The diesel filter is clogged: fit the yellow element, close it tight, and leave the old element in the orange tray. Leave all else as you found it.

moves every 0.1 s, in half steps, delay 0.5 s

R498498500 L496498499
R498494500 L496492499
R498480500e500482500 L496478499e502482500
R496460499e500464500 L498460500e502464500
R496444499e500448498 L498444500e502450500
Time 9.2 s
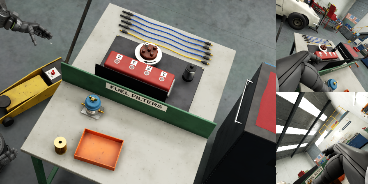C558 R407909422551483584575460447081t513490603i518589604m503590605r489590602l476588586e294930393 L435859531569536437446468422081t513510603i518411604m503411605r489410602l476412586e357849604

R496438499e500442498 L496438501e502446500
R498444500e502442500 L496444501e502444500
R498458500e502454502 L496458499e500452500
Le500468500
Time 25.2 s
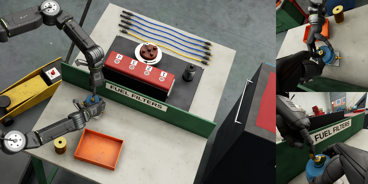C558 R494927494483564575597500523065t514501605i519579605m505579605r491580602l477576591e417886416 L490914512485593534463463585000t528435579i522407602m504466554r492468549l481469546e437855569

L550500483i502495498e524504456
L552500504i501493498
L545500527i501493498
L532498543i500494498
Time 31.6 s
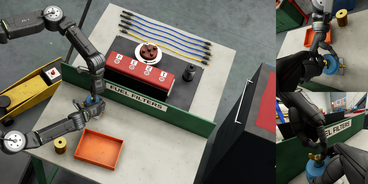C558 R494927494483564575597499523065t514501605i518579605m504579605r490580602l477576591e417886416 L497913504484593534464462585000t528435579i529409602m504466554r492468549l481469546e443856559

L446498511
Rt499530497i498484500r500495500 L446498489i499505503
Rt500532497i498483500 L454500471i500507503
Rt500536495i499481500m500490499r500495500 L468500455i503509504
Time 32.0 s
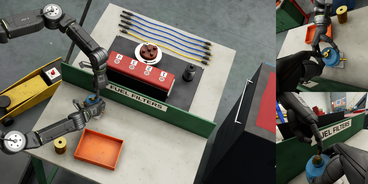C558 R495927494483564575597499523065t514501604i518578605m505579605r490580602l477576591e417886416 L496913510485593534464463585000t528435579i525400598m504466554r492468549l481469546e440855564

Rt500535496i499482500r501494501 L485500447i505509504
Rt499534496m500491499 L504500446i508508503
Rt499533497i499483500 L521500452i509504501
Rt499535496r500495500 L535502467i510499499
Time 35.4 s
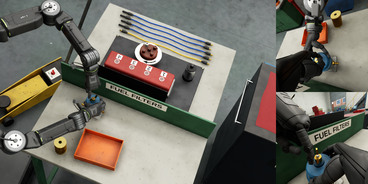C558 R495927494483564575597500523065t513502605i518579605m504580605r490581602l477576591e417886416 L488913505485593534464462585000t528435579i524408602m504466554r492468549l481469546e439855565

L531498536i499495498e500502500
L516498547i498497499e491502516
Rt498533496r501493501 L495498550i497499500e484502530
L480498546e477498536
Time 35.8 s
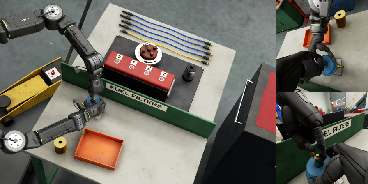C558 R495927494483564575597499523065t513502605i518579605m504580605r490581602l477576591e417886416 L495913502484593534464462585000t528435579i526409602m504466554r492468549l481469546e442855560

L463498535i497504502
L453498520
L447498503i499507503
Rt499535495r500494500 L448500484i500508504
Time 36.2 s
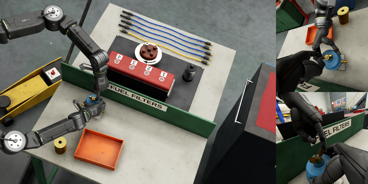C558 R495927494483564575597499523065t513502605i518579605m504580605r490581602l477576591e417886416 L498913508485593534464463585000t528435579i526402599m504466554r492468549l481469546e442855561

L458500466i500506503
L472500452i502506502
L491498447i504503501
L509498450i504502500
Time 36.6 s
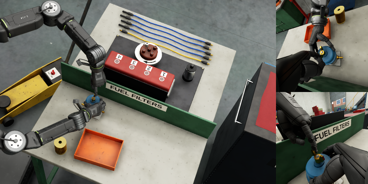C558 R495927494483564575597500523065t513501605i518579606m504579605r490580602l477576591e417886416 L491913512485593534463463585000t528435579i521404600m504466554r492468549l481469546e438855567

L529498460i503500500
L542498471i503498499
L547498491
R494504500 L546498508i501494498
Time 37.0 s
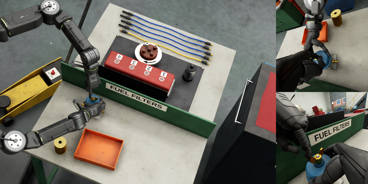C558 R495927494483564575597500523065t513502605i518579605m504579605r490580602l477576591e417886416 L488913506485593534463462585000t528435579i522413604m504466554r492468549l481469546e438855567

L539498526i500493498e509500488
L529498540i500492498e501500503
L510500549i499493498e490498520
L493500551i497497499e482500534
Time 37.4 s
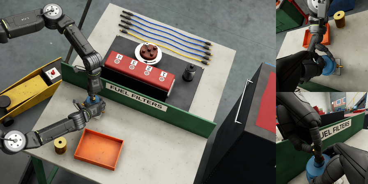C558 R495927494483564575597500523065t513502605i518579605m504579605r490581602l477576591e417886416 L494913502484592535464462585000t528435579i526416604m504466554r492468549l481469546e442855560

L472498543i497500500e476498540
Rt499534496r501493501 L460498529i497502501e476496540
L451498510
L449498493
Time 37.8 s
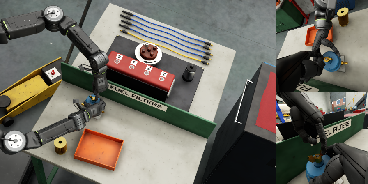C558 R495927494483563575597500523065t513502605i518579606m504579605r490581602l477576591e417886416 L498913507484593534464462585000t528435579i527407602m504466554r492468549l481469546e442855560

L457498474i500501500
Rt499536494i498478499 L468496466
Rt500539493i498476499m500487499 L481490473
Rt500542492i499474499m500486499r500492501 L490480487
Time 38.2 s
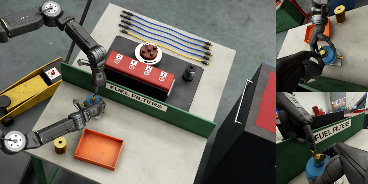C558 R495927494483564575597500523065t513502605i518579606m504579605r490581602l477576591e417886416 L492913512485593534464463585000t528435579i524407602m504466554r492468549l481469546e438855567

Rt500540493i499476499m500487499 L494466498
Rt499538493r500493501 L502454501
L531458493e514482475
Rt499537494i499477499 L560468485e529478449
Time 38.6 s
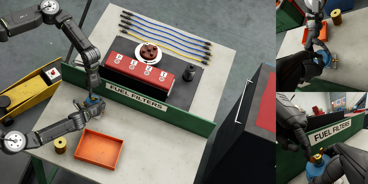C558 R495927494483564575597500523064t513502605i518579605m504579605r490581602l477576591e417886416 L488912508485593535464462585000t528435579i524408602m504466554r492468549l481469546e438854568

L560482485e530480447
Rt499535495i499478500m500488500 Le519484464
Rr501494500 L517496496
Rt499534495
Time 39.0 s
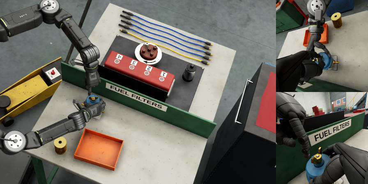C558 R495927494483564575597499523064t513502605i518579605m504579605r490581602l477576591e417886416 L490906508485593534464462585000t528435579i524408602m504466554r492468549l481469546e438853567

Rt499535494m499488499 L500498500
Rt499537494i498476499m499487499r500492501
hold
Lt499505507m500501504
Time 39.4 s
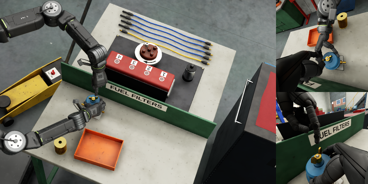C558 R495927494483563575597500523065t513502605i518579606m504580605r490581602l477576591e417886416 L496905506484593534464462585000t528435579i524408602m504466554r492468549l481469546e441850561

Lt497522520i498501502m500501519r500500501
Lt492554527i497504503m500478544r500499503l501500502
Lt489562518i496503502m501450545r500499504l501499503
Lt488549505m501451529l501499503
Lt492530496m501468507
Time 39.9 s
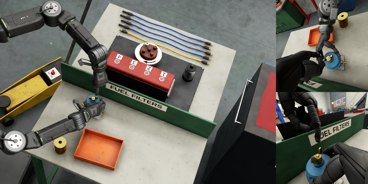C558 R495927494483564575597499523065t513502605i518579606m504579605r490581602l477576591e417886416 L496905506485593534464462585000t527437583i524408602m504467557r492468549l481469546e441849561

Lm500484499r500500501
Lm500491499r500499501l500500501
hold
Lr500499501
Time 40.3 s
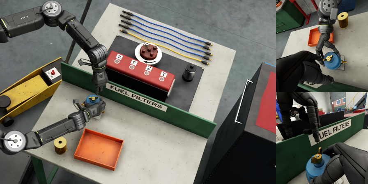C558 R495927494483564575597499523065t513502605i518579606m504579605r490581602l477576591e417886416 L496905506485593534464462585072t515500606i520411604m505422606r492468553l482468549e441849561

L496500499498500499500t499493501i500503501m500504500r500499501
Rt499536494i499478499r501493501 L496502494494504498500t499488501i500508501m500510500
L496506488489508496500t500485501i500511501m500513500
L496508483484510496500t500488500i500512500m500513500
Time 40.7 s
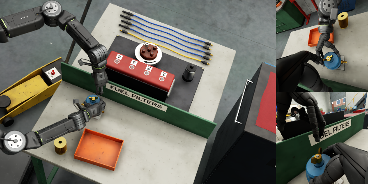C558 R495927494483564575597499523065t513502605i518579606m504579605r490581602l477576591e417886416 L496905506485593534464462585081t513510603i520410604m505410605r492467554l482468550e441849561

Rt499535495m500488499r501494500 L495510481483512495500t500489500i500511500m500512500
L495510481483512495500t500487500i500511500m500512500
Rt499533496i499479500 L493510480483512495500t500492500i500511500m500512500
L495510481483512495500t500495500i500510500m500505500
L495510481481512494500t500497500i500505500m500504500
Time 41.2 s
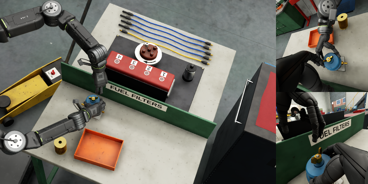C558 R495927494483564575597499523065t513502605i518579605m504579605r490581602l477576591e417886416 L496906505487594531466467588059t513495605i520423605m505424605r492466555l482468550e441851562

L495512481481512494500t500496500
Rt499535495r500493501 L493512480481512494500t501484496i500507498m500509498r500500499l500499499
L493512480483512495500t500496499i500503499m500502499r499500500l500499500
L493512480483512495500t500504500i500499500m500499500r500500501
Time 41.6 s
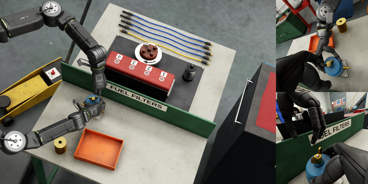C558 R495927494483564575597500523065t513502605i518579606m504579605r491581602l477576591e417886416 L496907502491597522471476593035t513484605i520436606m505437605r492466555l482468550e440853564

L495514481483512495500m500496501r500500501
L495516481483512495500t500505501m500498501
L496524483485512494500
L495530485487510495500
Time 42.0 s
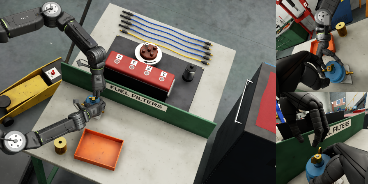C558 R495927494483564575597499523065t513502605i518579606m504579605r490581602l477576591e417886416 L495910498495599512477487597020t513475603i520442604m505442604r491466555l482467549e439856565

L496532490491506496500
L496532494
L497526497
L497522497
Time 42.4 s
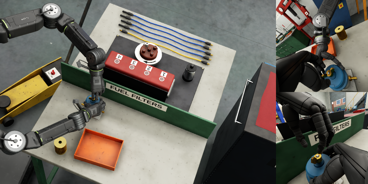C558 R495927494483564575597499523065t513502605i518579606m504579605r490581602l477576591e417886416 L495913495498600503484497599030t513482604i520439605m505439605r492466556l482467550e439859566

hold
L498508499
hold
Rt500535495i498478499m499488499 L498504499
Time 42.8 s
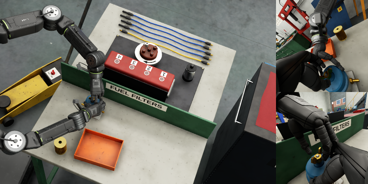C558 R495927494483564575597499523065t513502605i518579606m504579605r490581602l477576591e417886416 L495918494500600500485500599030t513482604i520439605m505440605r492466556l482467550e439863566

hold
hold
Lt500495500i500504500m500505500
hold
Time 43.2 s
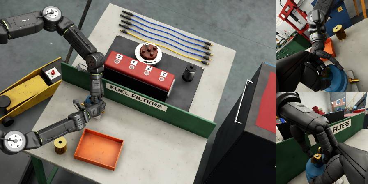C558 R495927494483563576597500523065t513502605i519579606m505579605r490581602l477576591e417886416 L495919494500600499486501599030t513482604i520439605m505439605r492466556l482467550e438864566

Rt501534496i499479500 Lt500495500i500504500m500505500
Lt500496500i500504500m500505500
Lt500496500i500504500m500505500
Lt500496500i500504500m500505500
Rt501536494i498478499 Lt500501500i500504500m500505500
Li500504500m500501500
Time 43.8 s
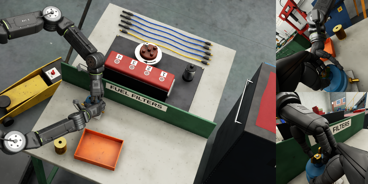C558 R495927494483563576597499523065t513502605i518579605m504579605r490581602l477576591e417886416 L495919494500600499486501599021t513477604i520443605m505444605r492466556l482467550e438864566

Rt501539493i499476499 Li500504500
Rt501537494i499477499 Li500505500m500499500
Rt501535495i499478500 Lt500497499i500501499m500502499
Rt501534495i499479499 Lt500492498i500502498m500504498r500500499l500500499
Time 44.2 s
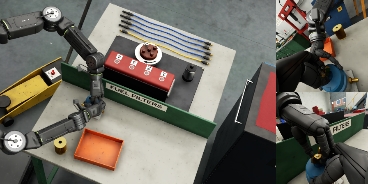C558 R495927494483564575597499523065t513502605i518579606m504579605r490580602l477576591e417886416 L495919494500600500485500599014t513475605i520448605m506449606r492466556l482467550e439864565

Rm499489500r500494501 Li499502499r500500497l500500498
Lt501492498i499503499l501500498
Rt501533496i498480500 L496488499i499504499m499504499r500500498l501500498
L496470499r500500498l501499498
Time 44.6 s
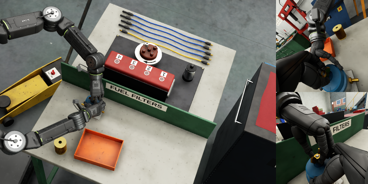C558 R495927494483564575597499523065t513502605i518579606m504579605r490580602l477576591e417886416 L495919494500600500485500599014t513477605i520451606m505449606r492466556l482467550e439864565

Rt500531496r500495500 L490444503498498499500r500500498l500500498e496476511
L481416510493494497500e480464533
Rt501533496r500494500 L463406522487486495500r500500498l500500498
L442412537478476491500
